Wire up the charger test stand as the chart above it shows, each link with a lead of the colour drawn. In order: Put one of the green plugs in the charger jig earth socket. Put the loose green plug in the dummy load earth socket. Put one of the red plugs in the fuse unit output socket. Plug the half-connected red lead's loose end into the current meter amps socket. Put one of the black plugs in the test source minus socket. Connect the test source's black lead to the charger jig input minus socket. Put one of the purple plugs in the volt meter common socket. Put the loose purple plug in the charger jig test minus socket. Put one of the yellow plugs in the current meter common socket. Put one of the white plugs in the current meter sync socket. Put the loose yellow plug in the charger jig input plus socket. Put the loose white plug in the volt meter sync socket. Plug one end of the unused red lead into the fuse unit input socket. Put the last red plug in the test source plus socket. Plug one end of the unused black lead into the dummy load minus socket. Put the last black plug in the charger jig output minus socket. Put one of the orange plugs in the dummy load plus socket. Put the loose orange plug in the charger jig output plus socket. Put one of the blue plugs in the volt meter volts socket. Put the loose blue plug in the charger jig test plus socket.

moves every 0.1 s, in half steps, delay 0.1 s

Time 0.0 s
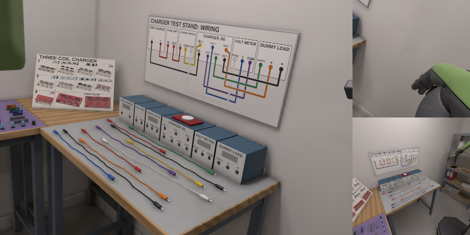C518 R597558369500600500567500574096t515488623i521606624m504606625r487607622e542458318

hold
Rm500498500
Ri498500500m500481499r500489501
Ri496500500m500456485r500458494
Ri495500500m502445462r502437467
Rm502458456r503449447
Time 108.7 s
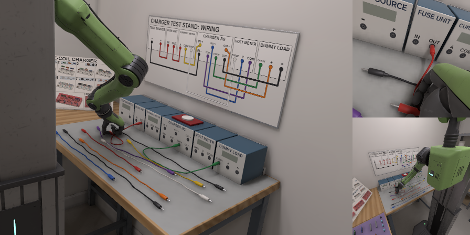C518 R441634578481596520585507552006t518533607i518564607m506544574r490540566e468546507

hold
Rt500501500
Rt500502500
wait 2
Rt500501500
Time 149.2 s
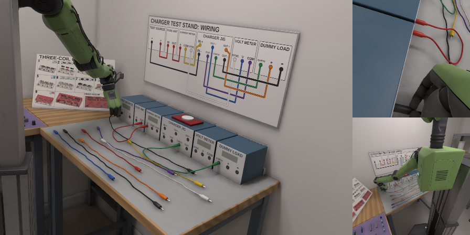C518 R438626624501591541547536419000t513539606i519555609m506545563r490543556e419549556

hold
hold
Rt504508496
Rt503505497i501496496m500500502r500499502
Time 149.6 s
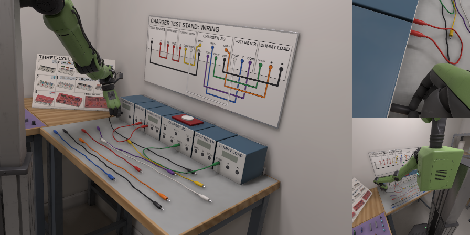C518 R438626623501591541547535419000t515538606i519554608m506545563r490543556e419550556

Rt503498499i500503498m500499504r500499505
Rt503494501i499508499m500499509r500496507
Rt503493502i499508500m500499506r500498507
Rt503493502i499506501r500499505
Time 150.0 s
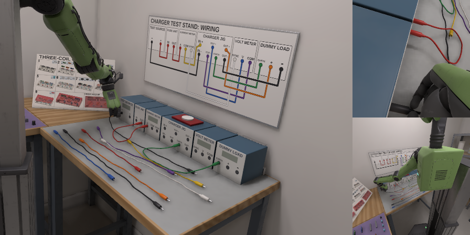C518 R438626623501591540547535419002t516535606i518560607m506543570r490540563e419550556

Rt503495501m500500502r500501503
Rt500499499m500500502
R498498500t499501499m500500502r500500501
R497484493498500498500i500499500m500500502
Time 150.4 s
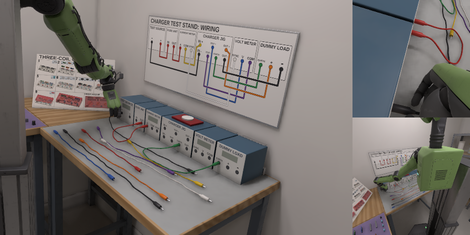C518 R438625624501591541547535419007t518531607i518563608m506543572r490540566e419550556

R497470485499500496500
R499458473500498492500
R504454462500496492500m500501501
R530470445500488488500
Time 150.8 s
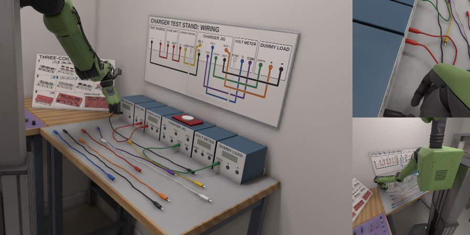C518 R438618619505591540549533420006t517531606i518562608m507543574r490540566e422556548

R559492431501480484500
R581510423502468480500
R583514423503458478500
R568514428502452480500
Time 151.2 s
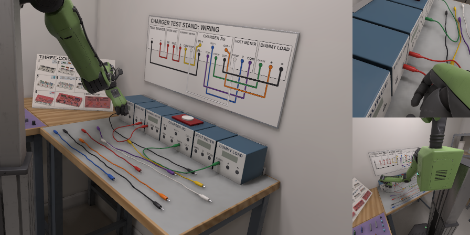C518 R452618605508590543569526433006t517532606i518562608m507544574r490540566e437564529

R548508434504448482500
R535504442501448484500
R527500448501450486500
R519500457500456490500
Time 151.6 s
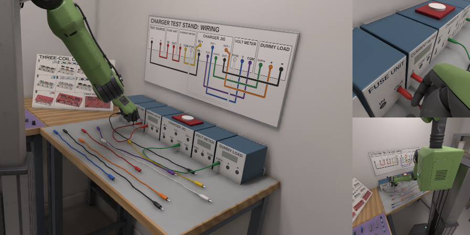C518 R460619592502589546591518462006t517532606i518562608m507544574r490540566e452562509

R511500466500464492500
R506500481499480496500
R501500494
hold
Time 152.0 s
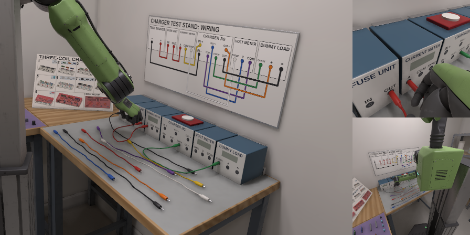C518 R462619588497589546597514478006t517532606i518562608m507544574r490540566e458559502

R498500500500500500500
R500500500
B500500499
B500500492
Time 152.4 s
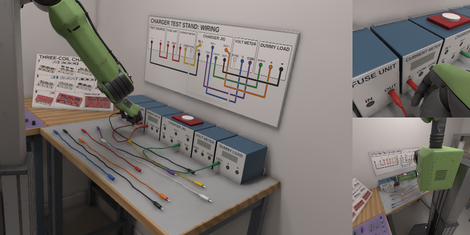C518 R462619588497589546597514478006t517532606i518562608m507544574r490540566e458559501

B500500477
R500500498 B500500460
B500500445
R503500496 B500500435
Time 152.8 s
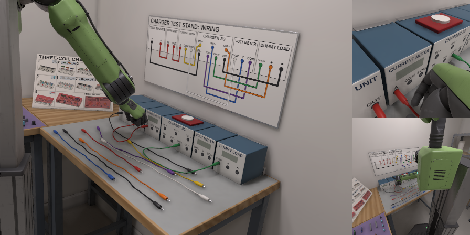C518 R473619578502589546594514469006t517532606i518562608m507544574r490540566e461559493

B500500428
R500500498 B500500425
B500500428
B500500434
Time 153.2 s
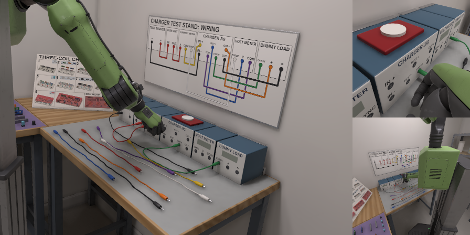C518 R494619554511589544586514450006t517532606i518562608m507544574r490540566e465558473

B500500445
B500500458
R500500502 B500500474
R499500504
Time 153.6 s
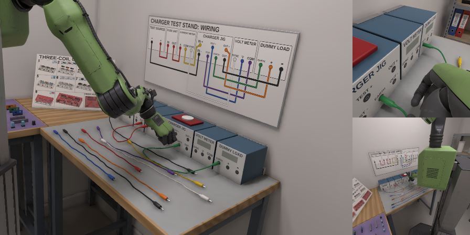C518 R504619537517589543579514440006t517532606i518562608m507544574r490540566e465558460

R497498504
R497498504
hold
hold
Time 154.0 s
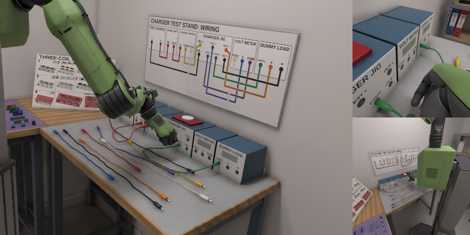C518 R504619537517589543578514440006t517532606i518562608m507544574r490540566e465559461

hold
R500502492496484497500
R501502484491468496500
R507502475483456492500
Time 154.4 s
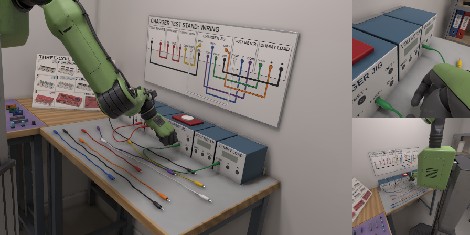C518 R504619536514590541585511448006t517532606i518562608m507544574r490540566e466557458

R514500470480450490500
R521500468478446489500
R525500466476446487500
R531498468474448486500
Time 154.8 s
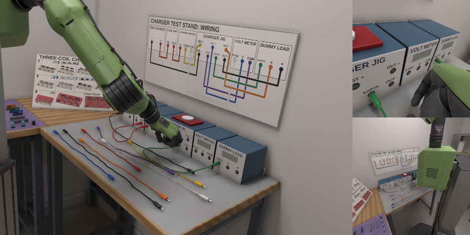C518 R508620529507595531598499481006t517532606i518562608m507544574r490540566e472548450

R536496467470450486500
R540496465468452485500
R544496466468452485500
R546496467468452485500
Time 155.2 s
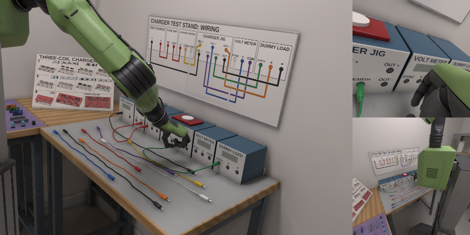C518 R516619521510599513598488518006t517532606i518562608m507544574r490540566e480537447

R548498465468452485500
R547500463466452487500
R545504460468452487500
R539510459469456492500
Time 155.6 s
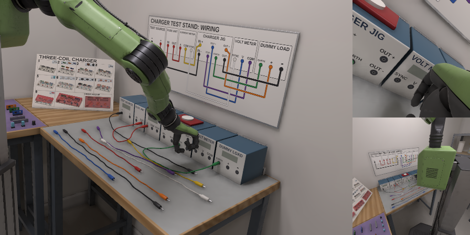C518 R526619513518598494584488553006t517532606i518562608m507544574r490540566e485527447

R531514457473462494500
R521518459478468497500
R511518466484476499500
R504512478492486500500
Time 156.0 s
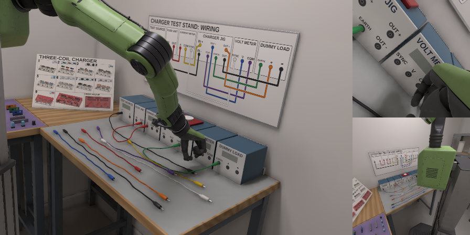C518 R531623504524596484569495572006t517532606i518562608m507544574r490540566e487524446

hold
hold
hold
R495510503
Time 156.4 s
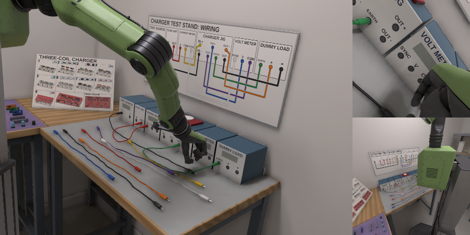C518 R531623504524596483567496574006t517532606i518562608m507544574r490540566e487523446

R490520508
R485530513500502498500
R482534519
R482536517500500500500
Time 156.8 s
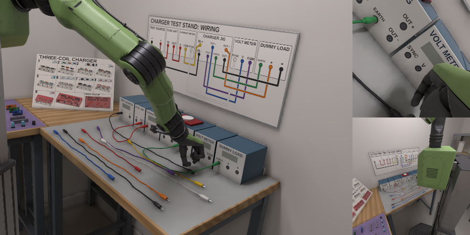C518 R529629506524596483568496573006t517532606i518562608m507544574r490540566e481533445

R485534515
R490528508500500502500
R495520505
R500510502
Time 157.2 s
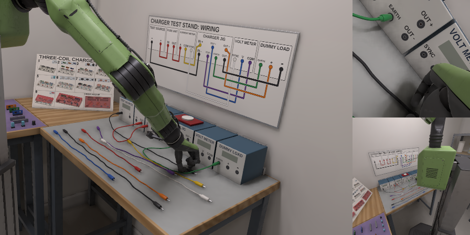C518 R527634508523596483568497574006t517532606i518562608m507544574r490540566e476541446

hold
hold
Rt501504501i500497501
Ri501496501
hold
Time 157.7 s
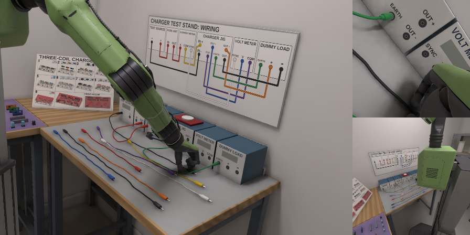C518 R526635508524596483568496574004t517533606i518561608m507544574r490540566e476541446

R500504500t500502500i500495500
Rt500502500i500495500
hold
Rt500502501i500496501
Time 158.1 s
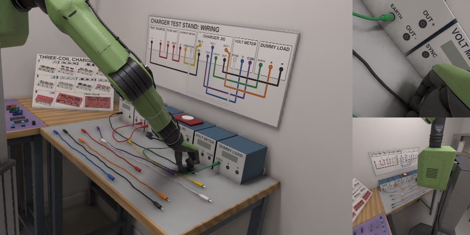C518 R526635508524596483567496574000t517537606i519556607m507544574r490540566e476541446

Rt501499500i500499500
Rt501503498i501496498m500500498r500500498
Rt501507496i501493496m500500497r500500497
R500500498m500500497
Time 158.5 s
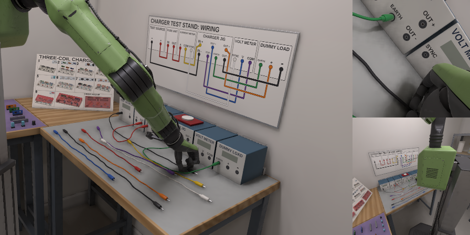C518 R526635508524596483567496574000t517537606i519554607m507544573r490540565e476541446

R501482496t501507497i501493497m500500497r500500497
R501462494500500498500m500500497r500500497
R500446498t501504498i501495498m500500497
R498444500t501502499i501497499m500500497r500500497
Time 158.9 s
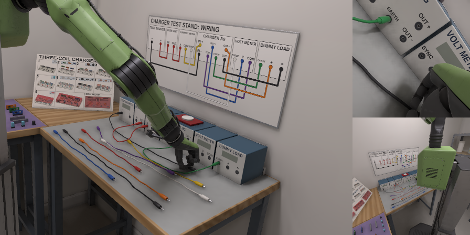C518 R527630507524596483568496574000t517538605i519553607m507544569r490540561e481534445

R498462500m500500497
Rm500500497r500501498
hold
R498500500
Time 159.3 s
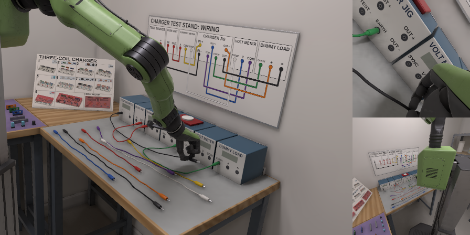C518 R526624508524596483567496574000t518537606i520554608m507544566r490541558e485527445

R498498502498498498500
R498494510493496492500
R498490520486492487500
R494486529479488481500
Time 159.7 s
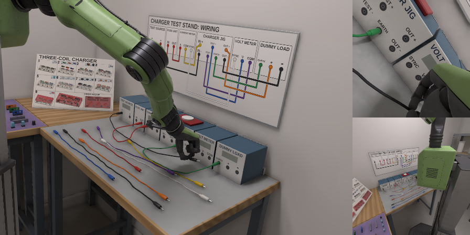C518 R526622509529593480565496576000t518537606i520554608m507544565r490541558e484529446

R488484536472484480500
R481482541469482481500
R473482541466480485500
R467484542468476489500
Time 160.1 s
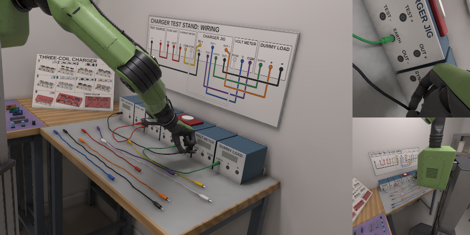C518 R524619516543583465556506583000t518537606i520554608m507544565r490541558e480539449

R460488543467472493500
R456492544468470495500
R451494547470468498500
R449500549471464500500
